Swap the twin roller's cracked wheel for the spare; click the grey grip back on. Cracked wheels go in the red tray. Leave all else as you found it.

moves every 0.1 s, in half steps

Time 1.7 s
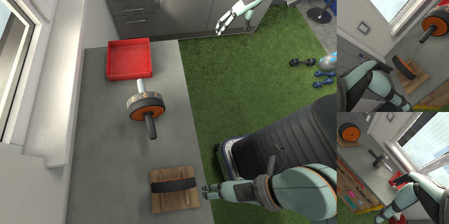C567 R553595370500600500402500482081t513490603i518589604m503590605e631507397 L534616246500600500598500518081t513510603i518411604m503411605e607594199

R504496499 L504496499
R502496499
R499498503498504501500e499512511
R494502508496508501500e503528527 L501498497
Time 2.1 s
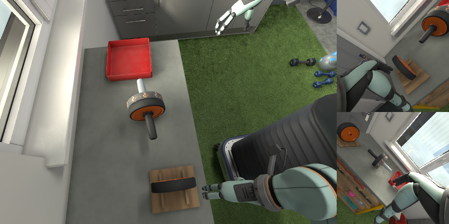C567 R553595370500600499401500484081t513490603i518589604m503590605e631508398 L534616246500600500598500518081t513510603i518411604m503411605e607594199

R490506514494510502500e505546539
R484514516492514501500e502566548
R479524512489516499500e494586551
R470534500489518498500e483602548
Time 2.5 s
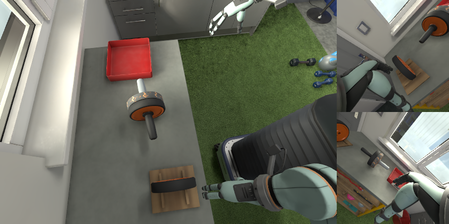C567 R548600373500600492400499495081t513490603i518589604m503590605e631522407 L534616246500600500598500518081t513510603i518411604m503411605e607594199

R464544481488516496500e465620539
R459550459489514493500e446628523
R453552430491508492500e429632503
R449550401496504493500e413624479
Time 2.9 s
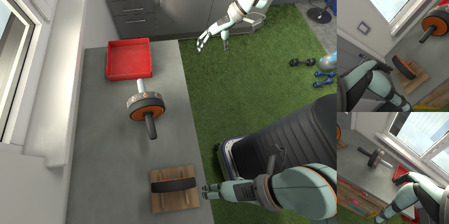C567 R540611365504599484400505503081t513490603i518589604m503590605e620549412 L534616246500600500598500518081t513510603i518411604m503411605e607594199

R450540378500500494500
R454528359505496496500
R461510349509492501500
R471496347510488505500
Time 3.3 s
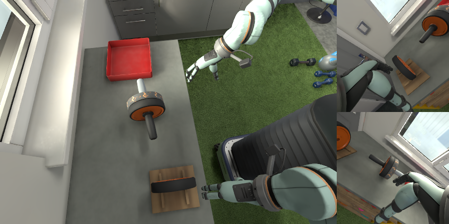C567 R528618331508599488400508499081t513490603i518589604m503590605e598570398 L534616246500600500598500518081t513510603i518411604m503411605e607594199

R482484356513488506500
R492476372514490510500
R497474393512490511500
R502476419510492509500
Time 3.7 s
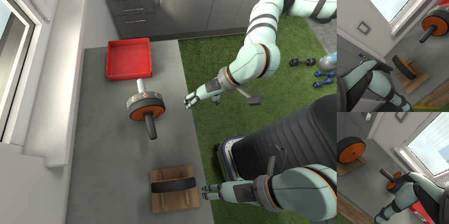C567 R525614306503600498400503492081t513490603i518589604m503590605e582574378 L534616246500600500598500518081t513510603i518411604m503411605e607594199

R503482448504494507500
R502490476501498504500
hold
hold
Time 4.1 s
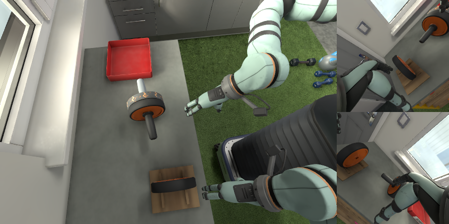C567 R525612301500600500400500491081t513490603i518589604m503590605e579574372 L534616246500600500598500518081t513510603i518411604m503411605e607594199

R503496501
hold
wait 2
R504494499
R506494498
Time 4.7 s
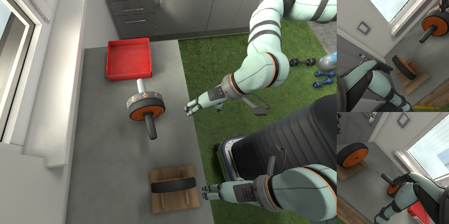C567 R525612301500600500400500491081t513490603i518589604m503590605e579574372 L534616246500600500598500518081t513510603i518411604m503411605e607594199

hold
hold
hold
B501498500
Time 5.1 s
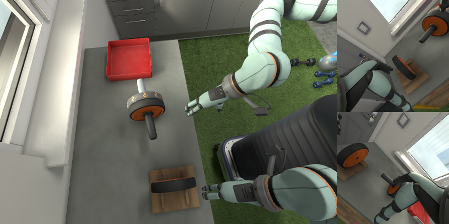C567 R526612301500600500400500491081t513490603i518589604m503590605e579574372 L534616246500600500598500518081t513510603i518411604m503411605e607594199

B506492501
B514483502
B522473503
B528465504
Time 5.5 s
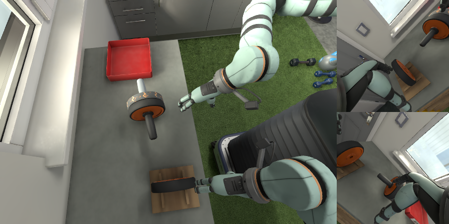C567 R520611304500600500401500490081t513490603i518589604m503590605e571574377 L529615250500600500598500519081t513510603i518411604m503411605e601594205

B533459505
B537455505
B540451505
B540451505
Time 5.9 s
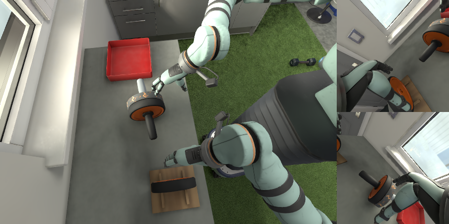C567 R496612322500600500401500488081t513490603i518589604m503590605e551574392 L506616268500600500598500521081t513510603i518411604m503411605e583594220

B539452505
B536455505
B532460505
B527467504
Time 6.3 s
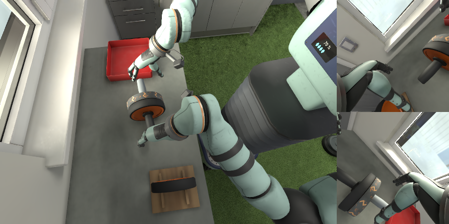C567 R477612336501600499401500487081t513490603i518589604m503590605e530574407 L488616282501600500598499522081t513510603i518411604m503411605e565594235

B520475503
B513484502
hold
hold
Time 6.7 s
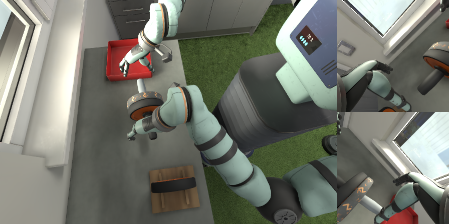C567 R471612339500600500401500486081t513490603i518589604m503590605e521574412 L482616285501600500597499523081t513510603i518411604m503411605e558594240

hold
hold
hold
L495500506
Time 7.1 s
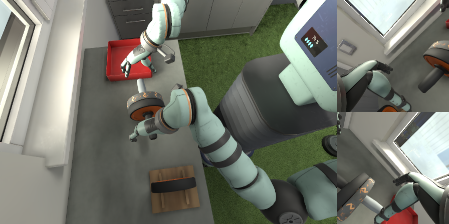C567 R472612338500600500401500486081t513490603i518589604m503590605e522574412 L483616284500600500597500523081t513510603i518411604m503411605e558594241

hold
hold
hold
hold
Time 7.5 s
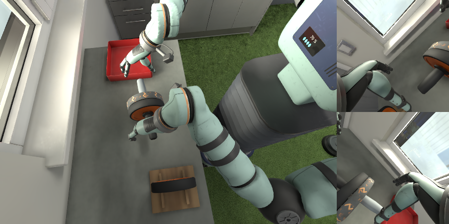C567 R472612339500600500401500486081t513490603i518589604m503590605e522574412 L483616285500600500597500522081t513510603i518411604m503411605e558594241

R504500499t500502501i500498501m500497500 L504504505499500504500t500498501i500502501m500503500
R502506499t500508501i500492501m500492500 L499516517499502511500t500492501i500508501m500508500
R500512500t500511501i500489501m500488500 L499530532500504521500t500489501i500511501m500512500
R501518502t500506500i500495500m500495500 L498542544500504527500t500494500i500505500m500505500
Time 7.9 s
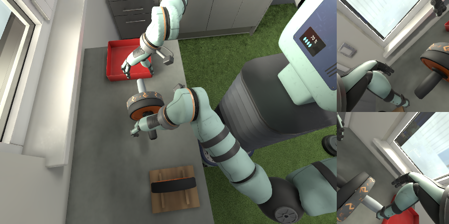C567 R472614339500600500401500486068t513499605i518579606m503580605e522575412 L482621290489599499597511521068t513501605i518421606m504420605e559597241

R502524501t500504500i500496500m500495500 L498550551499504532500t500496500i500504500m500505500
R504526499t500505500i500497500 L498552551499504534500t500495500i500503500
R504524499t501522500i500486501m500492500 L500552550499506534500t501478500i500514501m500508500
R504520499t500505500i500498500m500498500 L499550546499504532500t500495500i500502500m500502500
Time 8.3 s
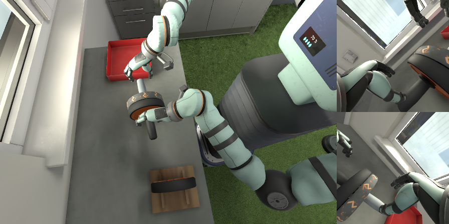C567 R472620339500600500401500486049t513511605i518571606m504575605e523578412 L480633301466594499592534517049t513489605i518429606m504426605e563604246

R502514499t500495500i500503500m500501500 L499536534500504523500t500505500i500497500m500499500e505514517
R502508499i500506499 L500520521500502515500i500494499e500504508
L501508510500502508500e500502506
hold
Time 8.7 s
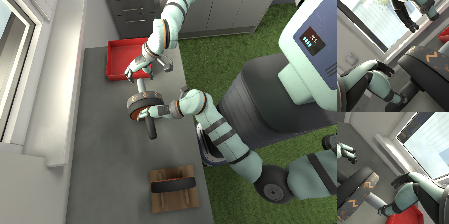C567 R472622339500600500401500486061t513503605i518576605m503577605e524579412 L480637305457590500589543516061t513497605i518424605m504423605e565607249

hold
hold
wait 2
L503494497
hold
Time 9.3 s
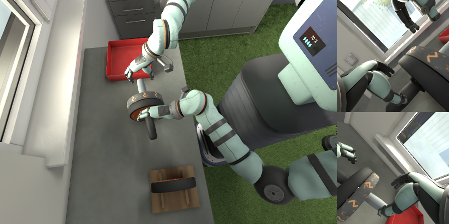C567 R472622339500600500401500486062t513502605i518577605m503577605e524579412 L480637305457590500589543516062t513498605i518423605m504423605e565607248

L504494499
hold
hold
L504512501
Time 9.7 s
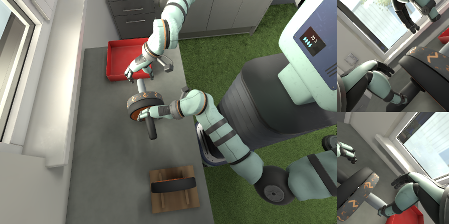C567 R472622339500600500401500486062t513502605i518577605m503577605e524579412 L480637305457590500589543516062t513498605i518423605m504423605e565607248

L504528501
L500542500
L494554500
L487552500e492498517
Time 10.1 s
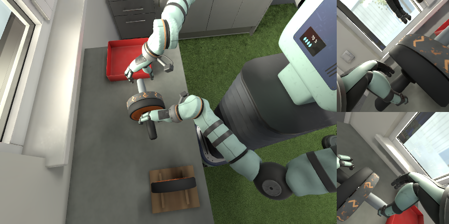C567 R472622339500600500401500486062t513502605i518577605m503577605e524579412 L479648305457590500589542516062t513498605i518423605m504423605e566609251

L483544499
L480540497
L483538499
L485532500
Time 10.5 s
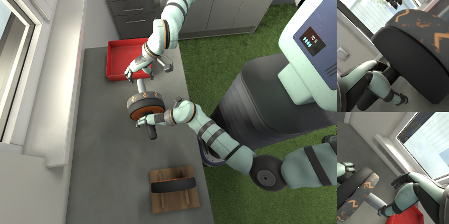C567 R472622339500600500401500486062t513502605i518577605m503577605e524579412 L474658305457590500589543516062t513498605i518423605m504423605e564608255

L489524499
L495512497
hold
hold
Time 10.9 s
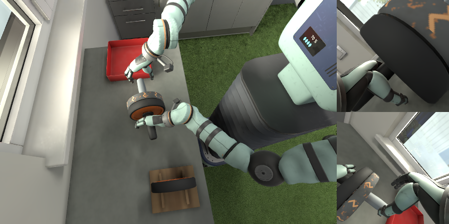C567 R472622339500600500401500486062t513502605i518577605m503577605e524579412 L473660305457590500589543516062t513498605i518423605m504423605e563608258

hold
hold
hold
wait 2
Lt500499500i500504500m500504500
